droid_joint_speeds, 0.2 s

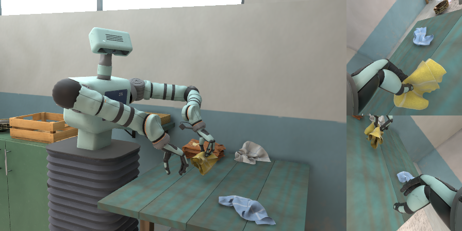R joints 87 79 -94 115 78 -39 45, 499 -219 933, 0 0 -100, 83 55 0, 31, tips 13 18 105, 18 61 105, 3 61 106. L joints 80 53 -79 110 68 -78 98, 521 97 918, -1 0 -100, -98 19 1, 1, tips 13 -26 105, 18 -39 104, 4 -39 105. Torso joints 250. Base. Camera 931 -1255 1324, -39 91 -16, 92 40 3

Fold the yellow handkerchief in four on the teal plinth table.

[0.00, 0.00, 0.00, 0.00, 0.00, 0.00, 0.00, 0.62, 0.000, 0.000, 0.000, 0.000, 0.000, 0.000, 0.000, 0.000, 0.000, -0.16, -0.13, -0.05, -0.12, -0.25, 0.09, 0.02, 1.00, 0.000, 0.000, 0.000, 0.000, 0.000, 0.000, 0.000, 0.000, 0.000, 0.000, 0.000, 0.000, 0.00]
